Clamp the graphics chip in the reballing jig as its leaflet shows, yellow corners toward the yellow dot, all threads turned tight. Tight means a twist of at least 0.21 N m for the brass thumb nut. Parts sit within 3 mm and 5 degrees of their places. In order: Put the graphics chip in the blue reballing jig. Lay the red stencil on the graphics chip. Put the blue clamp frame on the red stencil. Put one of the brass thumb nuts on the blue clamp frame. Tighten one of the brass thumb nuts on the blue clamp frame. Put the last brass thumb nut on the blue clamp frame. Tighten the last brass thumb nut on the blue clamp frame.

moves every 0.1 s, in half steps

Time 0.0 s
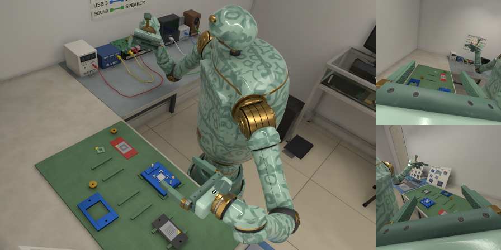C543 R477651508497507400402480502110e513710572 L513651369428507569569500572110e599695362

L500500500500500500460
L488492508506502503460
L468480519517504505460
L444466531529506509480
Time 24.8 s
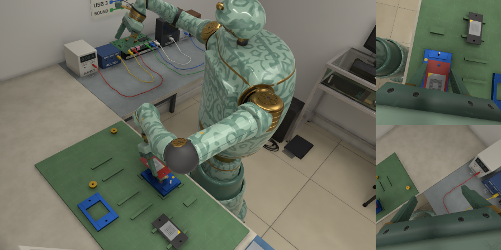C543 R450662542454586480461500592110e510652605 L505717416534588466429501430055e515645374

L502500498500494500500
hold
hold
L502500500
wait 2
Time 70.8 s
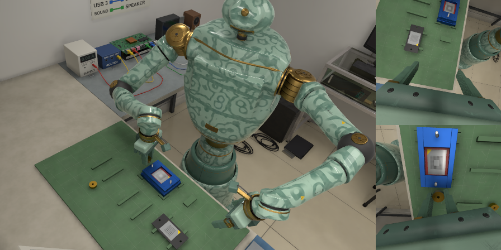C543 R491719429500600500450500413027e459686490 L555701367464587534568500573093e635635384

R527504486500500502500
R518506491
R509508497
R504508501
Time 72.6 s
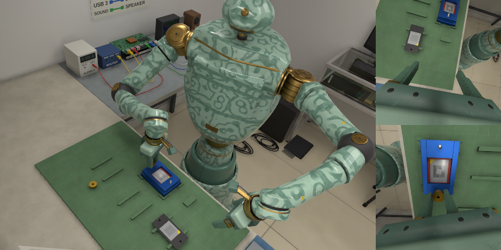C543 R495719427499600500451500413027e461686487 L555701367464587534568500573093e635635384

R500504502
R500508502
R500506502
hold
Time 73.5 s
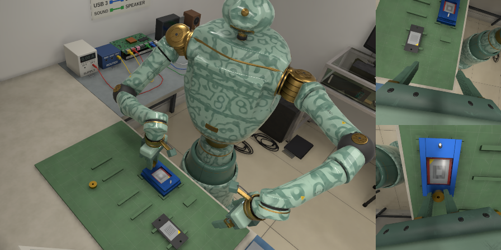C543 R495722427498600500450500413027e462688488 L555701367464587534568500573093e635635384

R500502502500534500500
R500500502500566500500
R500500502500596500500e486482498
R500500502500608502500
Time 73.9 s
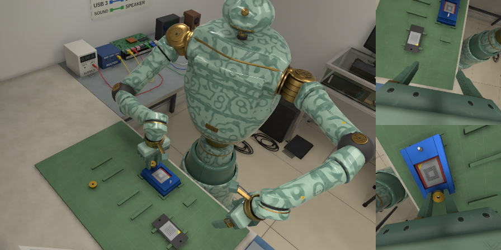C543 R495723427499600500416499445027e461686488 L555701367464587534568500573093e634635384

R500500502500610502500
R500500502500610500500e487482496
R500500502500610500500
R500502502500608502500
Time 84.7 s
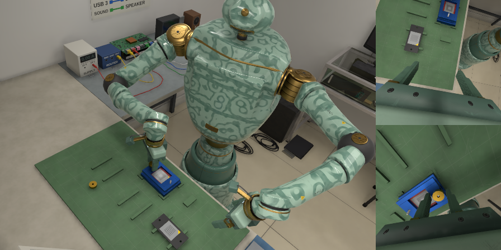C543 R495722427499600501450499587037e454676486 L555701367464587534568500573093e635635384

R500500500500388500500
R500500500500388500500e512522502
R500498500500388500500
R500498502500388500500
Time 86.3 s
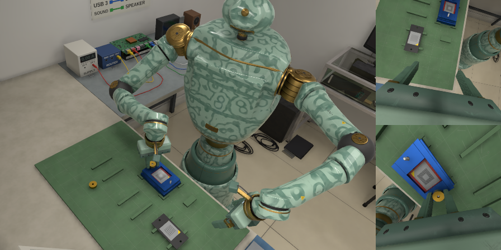C543 R495722427499600501403499475027e458683487 L555701367464587534568500573093e635635384

R500500502500614502500e488482498
R500500502500612502500
R500500502500612502500
R502500502500614502500
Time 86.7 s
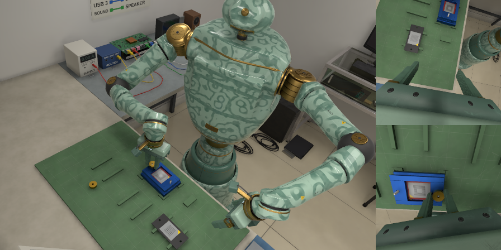C543 R495722427499600500418499557027e455678486 L555701367464587534568500573093e634635384

R502500502500614502500e490484496
R502500502500612502500
R502500502500612500500
R502500502500612500500e494484497
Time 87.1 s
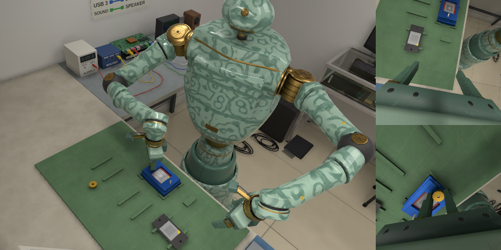C543 R495722427499600500489500599027e453674485 L555701367464587534568500573093e634635384

R502500502500612500500
R502500502500612502500
R502500500500612502500
R502500500500612500500e495488495
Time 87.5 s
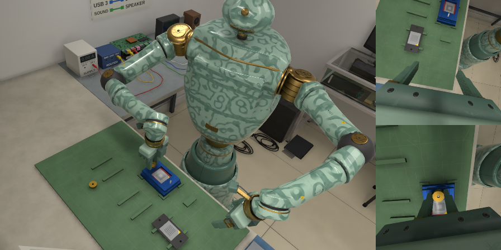C543 R495722427498600500567501574027e451670484 L555701367464587534568500573093e634635384

R502500500498614500500
R500500500498614502500
R500500500500612502500
R500500500500614502500e499488496
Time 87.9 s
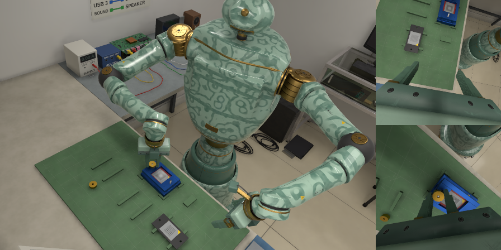C543 R495722427499600500600501497027e450666483 L555701367464587534568500573093e635635384

R500500500500612502500
R500500500500612502500
R500500502500614502500
R500500502499614504500
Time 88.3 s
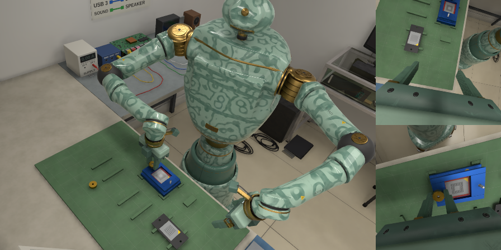C543 R495722427499600500563501423027e449663483 L555701367464587534568500573093e634635384

R500500502502604502500e499488494
R500500502502566502500
hold
hold
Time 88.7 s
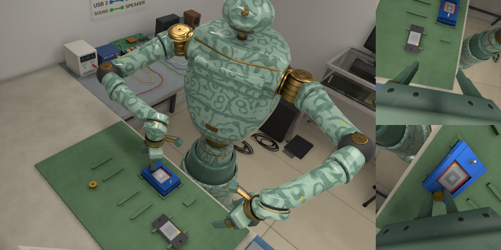C543 R495722427498600500518500402027e449661482 L555701367464587534568500573093e635635384

R500500502500500500500
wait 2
R500500502500484500510
R500500502500464500500
R500498502500430500500
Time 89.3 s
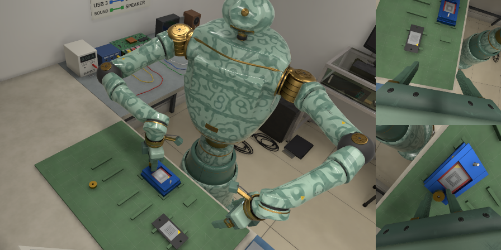C543 R495723427498600500530501405037e449661482 L555701367464587534568500573093e634635384

R500498500502400500500
R500498500502388498500
R500498500500386498500e505522507
R500500500500386498500
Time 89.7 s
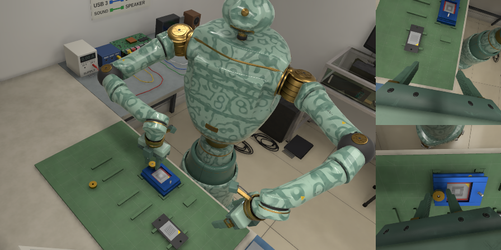C543 R495722427499600500590501456037e450665483 L555701367464587534568500573093e635635384

R500500500500386500500
R502500500500384500500
R502500502500384500500e508520503
R500498502500386500500
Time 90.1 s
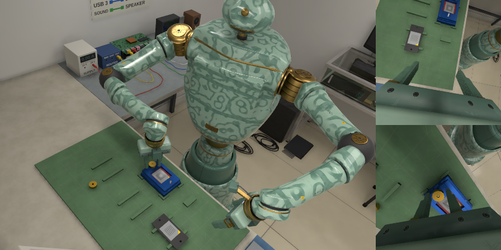C543 R495722427499600500592501540037e451668484 L555701367464587534568500573093e635635384

R500498500500386500500
R500500500502384500500e508520503
R500500500502384500500
R502500500500386498500
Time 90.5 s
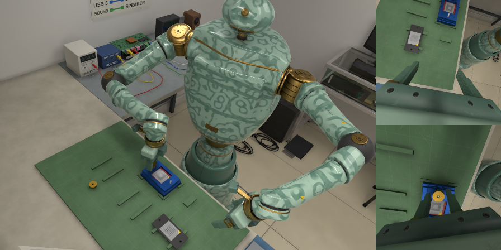C543 R495722427498600501528500596037e452672485 L555701367464587534568500573093e635635384

R502500500500386498500
R500498502500386500500e509522506
R500498502500386500500
R500500500500386500500
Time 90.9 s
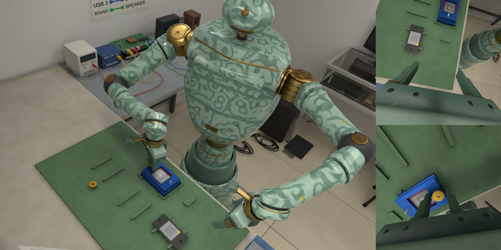C543 R495722427499600501445499584037e454676486 L555701367464587534568500573093e635635384

R500500500500384500500
R502500500500384498500e513522504
R502498500500386498500
R500500502500386500500
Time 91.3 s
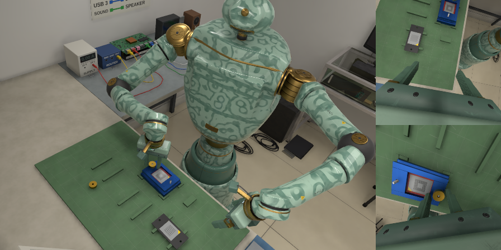C543 R495722427499600501401499512037e457680486 L555701367464587534568500573093e635635384

R500500502500386500500e515524505
R500500500500386500500
R500500500500392500500
R500498500500434500500
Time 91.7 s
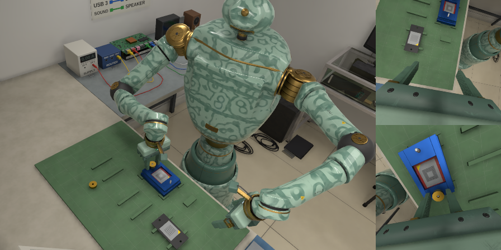C543 R495722427498600501425499433037e460685487 L555701367464587534568500573093e634635384

R500498502500476500500
hold
hold
R502500500500518500463
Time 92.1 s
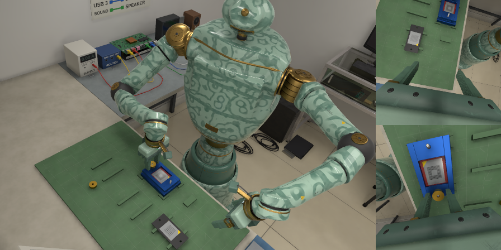C543 R495722427498600501433499426037e460685487 L555701367464587534568500573093e635635384

R502500500500538500500
R500500500500568500500e494492499
R500500502500598500500
R500500502500614502500
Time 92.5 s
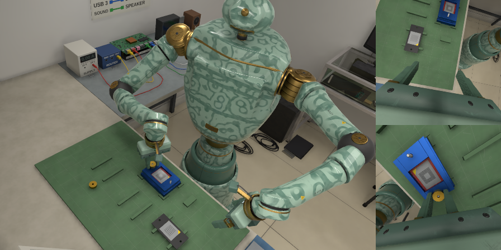C543 R495722427499600501406499466026e458683487 L555701367464587534568500573093e635635384

R500500502500616502500e486480498
R500500502500614502500
R500500502500614502500
R500500502500616502500e490482496
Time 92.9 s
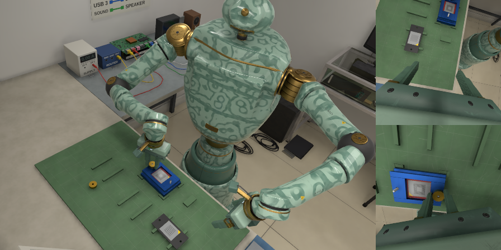C543 R495722427499600501414499550026e455678486 L555701367464587534568500573093e634635384

R502500502500616502500
R502500502500614502500
R502500502500614502500e491482494
R502500502500614500500
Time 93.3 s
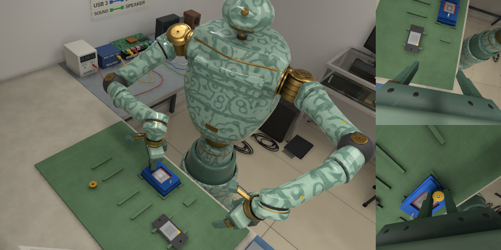C543 R495722427498600500483500599026e453674485 L555701367464587534568500573093e634635384

R502500502500614500500
R502500502500614500500e495484495
R500500500500616500500
R500500500500616500500
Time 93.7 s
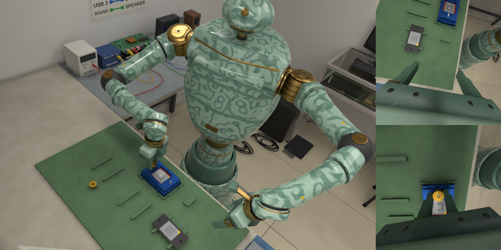C543 R495722427499600500564501576026e451670484 L555701367464587534568500573093e635635384

R500500500500616502500e495486495
R500500500500614502500
R500500502500614502500
R500500502498616502500
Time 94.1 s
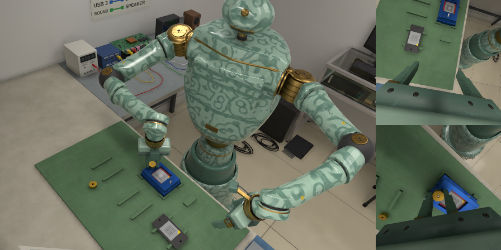C543 R495723427498600501600502500026e450666483 L555701367464587534568500573093e635635384

R500500500498616502500e496486497
R500500500500614502500
R500500500500614502500
R500500502500614502500
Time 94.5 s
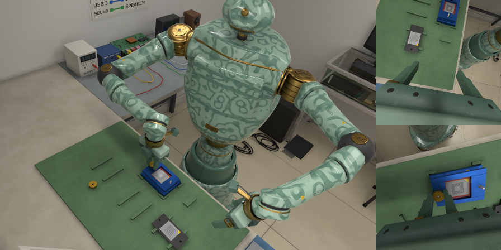C543 R495723427499600501564501424025e449663482 L555701367464587534568500573093e635635384

R500500502500608502500e498488498
R500500502500568502500
R500500502500524502500
hold
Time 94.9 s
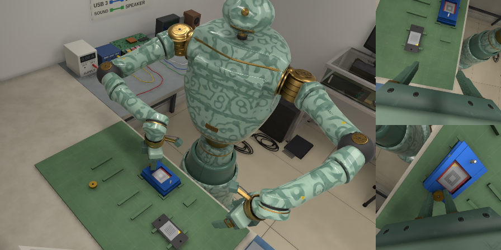C543 R495723427499600500518501402025e449661482 L555701367464587534568500573093e634635384

hold
R500498502500484502512
R500498502500462502500
R500498502500432500500
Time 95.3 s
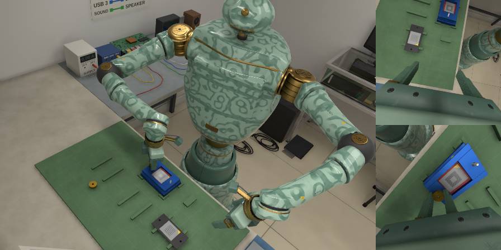C543 R495723427499600500530501405025e449661482 L555701367464587534568500573093e634635384

R500498502502404500500
R500498502502392500500
R500498500500390500500e505520505
R500498500500390500500
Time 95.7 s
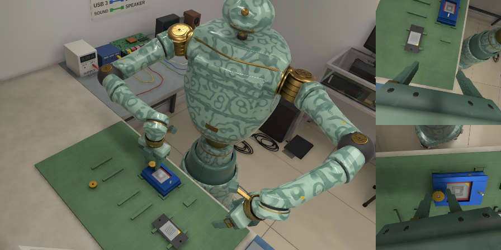C543 R495722427498600500588501452037e450664483 L555701367464587534568500573093e634635384

R500498502502392500500
R500498500502392500500
R500500500502390498500e505522505
R500500500500392498500
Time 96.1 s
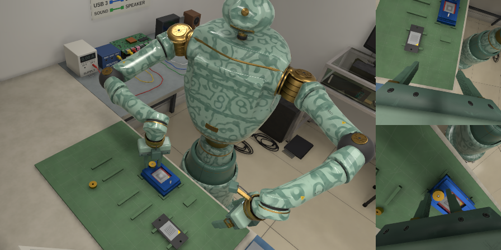C543 R495722427498600500595501532037e451668484 L555701367464587534568500573093e634635384

R502500502500392500500
R502498502500392500500
R502500500500390500500
R500500500500390500500e510522504
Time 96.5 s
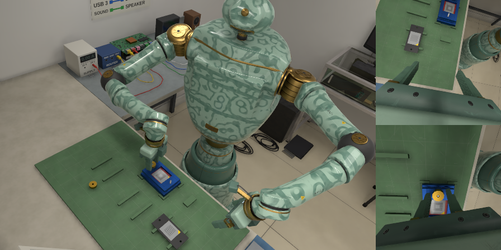C543 R495722427499600500540501592037e452671485 L555701367464587534568500573093e635635384

R500500500500392500500
R500500502500392500500
R500498502502392500500
R500498500502392500500e512520502
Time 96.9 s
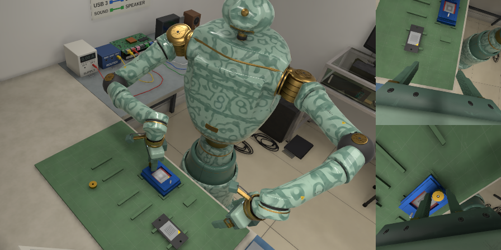C543 R495722427498600500461499592037e453675485 L555701367464587534568500573093e635635384

R502500500500390498500
R500500500500392498500
R500500500500392500500
R500500500500390500500e513522504
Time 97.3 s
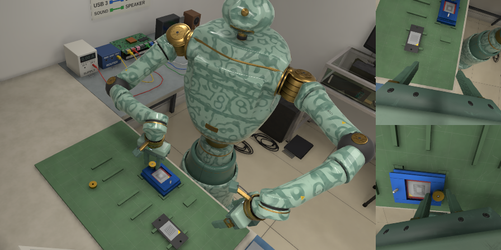C543 R495722427499600501406499533037e456679486 L555701367464587534568500573093e635635384

R502498502500390500500
R500498502500392500500
R500500500500392498500e513522504
R500500500500390498500
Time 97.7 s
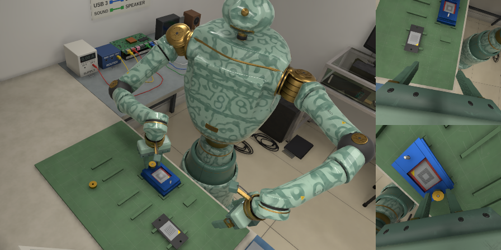C543 R495722427499600501412499453037e459684487 L555701367464587534568500573093e634635384

R500498500500398500500
R500498502500438500500
R502500502500478500500
R500500500
